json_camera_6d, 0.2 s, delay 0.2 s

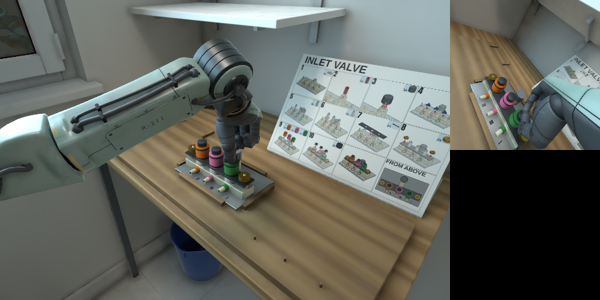R 20 17 625, 3 85 52, 30 -50 81, 0, tips 22 47 128, 26 62 129, 8 52 90, -13 48 80. Base. Camera 448, -2 -86 -52
{"arm": {"position": [0.020, 0.017, 0.625], "rotation": [-0.953, -0.136, 0.270, 0.301, -0.503, 0.810], "gripper": 0.000, "thumb": [0.022, 0.047, 0.128], "index": [0.026, 0.062, 0.129], "middle": [0.008, 0.052, 0.090], "ring": [-0.013, 0.048, 0.080]}, "base": [0.000, 0.000, 0.000]}

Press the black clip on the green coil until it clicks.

{"arm": {"position": [0.013, 0.007, 0.616], "rotation": [-0.954, -0.138, 0.267, 0.300, -0.493, 0.816], "gripper": 0.013, "thumb": [0.023, 0.032, 0.129], "index": [0.023, 0.083, 0.130], "middle": [0.007, 0.052, 0.090], "ring": [-0.013, 0.049, 0.080]}, "base": [0.000, 0.000, 0.000]}
